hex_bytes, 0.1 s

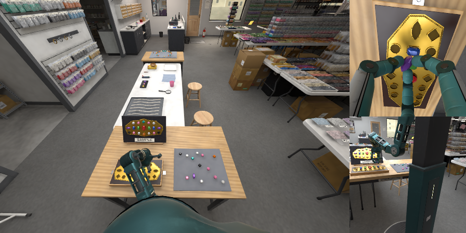R -176 749 303, 1 100 0, -42 1 -91, 16, tips 0 -16 153, 14 8 152, -14 8 152. Base. Head -19 45. Camera 833, 0 71 71, 100 0 0

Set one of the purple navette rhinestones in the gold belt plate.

6CB8857FF7F7804745FE1800800800800800800800800800800800800800800
